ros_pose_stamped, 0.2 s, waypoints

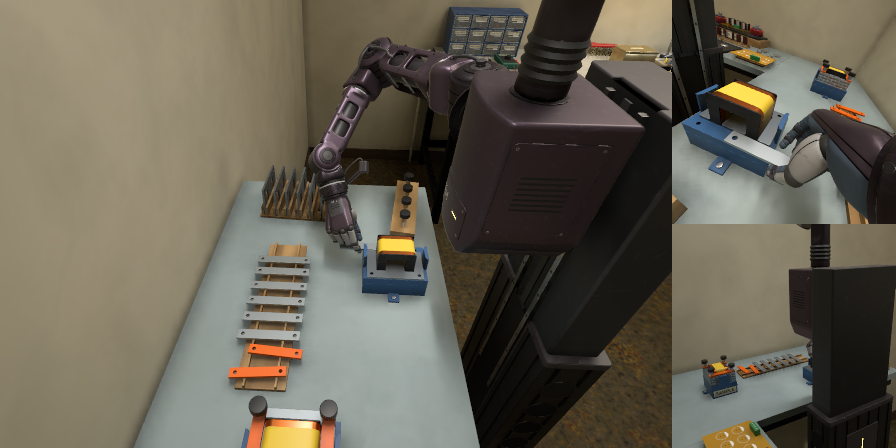R 255 -153 64, -43 5 -90, 3 100 3, 15, tips 13 20 104, 13 59 105, 6 36 62, -9 35 55, -19 34 49. Base. Camera 280 469 662, 3 -75 -66, -100 -5 1
pose: {position: {x: 0.2547, y: -0.1534, z: 0.0635}, orientation: {x: -0.012, y: -0.976, z: -0.021, w: 0.218}}
gripper: {position: 0.0153}
thumb: {thumb_x: 0.0131, thumb_y: 0.0197, thumb_z: 0.1044}
index: {index_x: 0.0127, index_y: 0.0593, index_z: 0.1055}
middle: {middle_x: 0.0055, middle_y: 0.0360, middle_z: 0.0616}
ring: {ring_x: -0.0085, ring_y: 0.0346, ring_z: 0.0548}
little: {little_x: -0.0186, little_y: 0.0335, little_z: 0.0491}
base: {forward: 0.0000, left: 0.0000, turn_left: 0.000}

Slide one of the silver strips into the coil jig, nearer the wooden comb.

pose: {position: {x: 0.2698, y: -0.1584, z: 0.0745}, orientation: {x: -0.012, y: -0.976, z: -0.021, w: 0.219}}
gripper: {position: 0.0155}
thumb: {thumb_x: 0.0131, thumb_y: 0.0198, thumb_z: 0.1045}
index: {index_x: 0.0126, index_y: 0.0597, index_z: 0.1055}
middle: {middle_x: 0.0055, middle_y: 0.0366, middle_z: 0.0620}
ring: {ring_x: -0.0085, ring_y: 0.0336, ring_z: 0.0555}
little: {little_x: -0.0183, little_y: 0.0335, little_z: 0.0488}
base: {forward: -0.0002, left: 0.0000, turn_left: 0.000}
